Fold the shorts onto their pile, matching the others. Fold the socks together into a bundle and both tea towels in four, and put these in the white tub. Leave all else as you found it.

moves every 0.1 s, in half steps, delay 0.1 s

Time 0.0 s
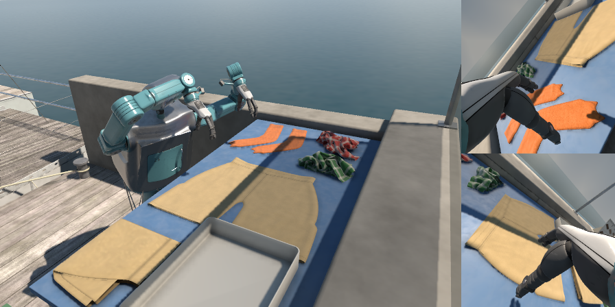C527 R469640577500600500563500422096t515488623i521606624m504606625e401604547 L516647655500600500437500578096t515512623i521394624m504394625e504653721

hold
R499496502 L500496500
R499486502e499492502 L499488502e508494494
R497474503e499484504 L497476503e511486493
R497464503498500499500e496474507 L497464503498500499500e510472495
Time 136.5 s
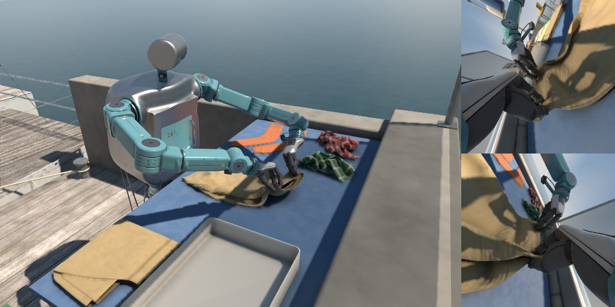C527 R539672512543590491568475569001t515535625i521551626m503552626e436619482 L561672538517590459555526579000t515466625i521451625m504452626e529636634

R529534473503500503500 L533534474505500504500
R528530477503500503500 L530532478505500504500
R522526482503502503500 L524526482503500503500
R517522484501502502500 L519522485503500503500
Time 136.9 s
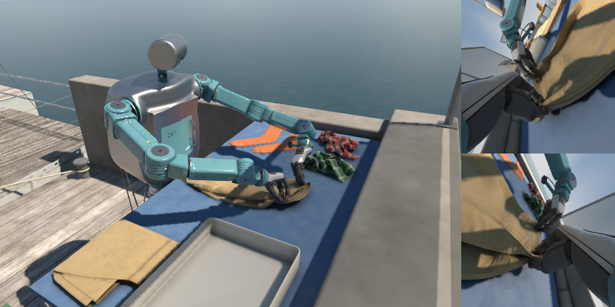C527 R545679507540592494569475568001t515535625i521551626m503552626e441627488 L567679533513591461555526580000t516466625i522451625m504452626e527633618

R514514488 L516516490
R509512490 L509510492
R506506495500500500500 L505506497
hold
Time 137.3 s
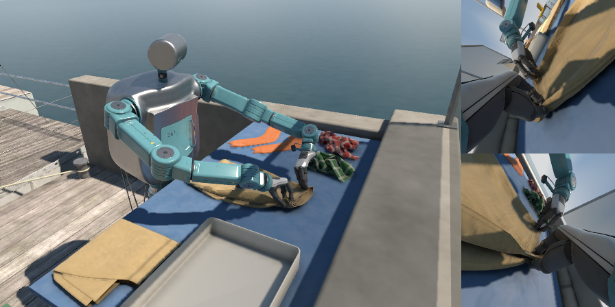C527 R547682505539592494569475568001t515535625i521551626m503552626e443629491 L569682531513592462555525580000t516466625i522451625m504452626e524629610

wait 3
Rt505539481i497475487 Lt504462482i496524487
Rt503528488i498485493m501494496 Lt502473488i498514493m501504495
Rt501504497i500507500m501510499 Lt500496497i499493500m500487500
Rt500487499i500519500m501514499 Lt500512500i500478501m500478500
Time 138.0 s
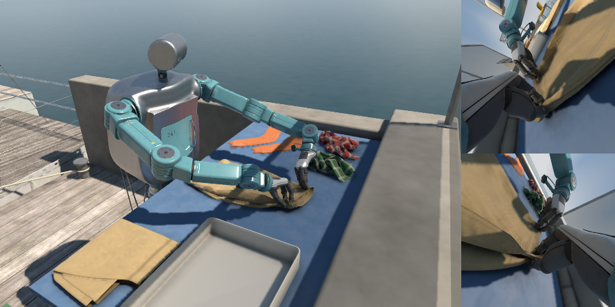C527 R547682505539592494569475568001t515536625i521552626m504552626e443629491 L569682532513592462554525580000t515466625i521451625m504452626e524629609

Rt500483500i501520500m500519500 Lt500516500i501478500m500482500
Rt500482500i500520498m500516499 Lt500517500i501480499m500485499
Rt500492500i500508499m500508500 Lt500507500i501492499
Rt500498500i500501500m500502500 Li500498500m500496500
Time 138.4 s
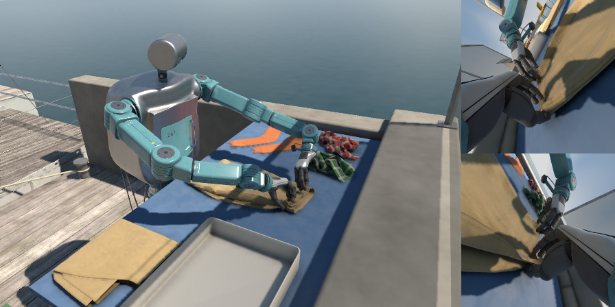C527 R547682505539592494569475568039t515520624i521574625m504573625e443629491 L569682532513592463554525580037t515480624i521427625m504429625e524629609

Rt500501500
Rm500499500 Lt500499500
hold
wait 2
R499500498501500502500 L501502502502500501500
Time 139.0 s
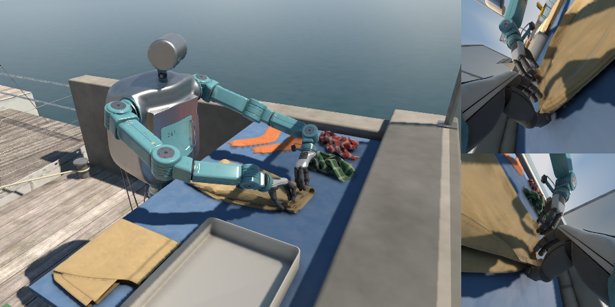C527 R547682505539592494569475568038t515520624i521573626m504573625e443629491 L569682532513592462554525580038t515480624i521427625m504426625e524629609

R496500493502500507500 L504504507504500501500
R493502488503502509500 L507504512504500501500
R492502485505502512500 L510502516506498502500
R487502481507502512500 L511502520506498502500
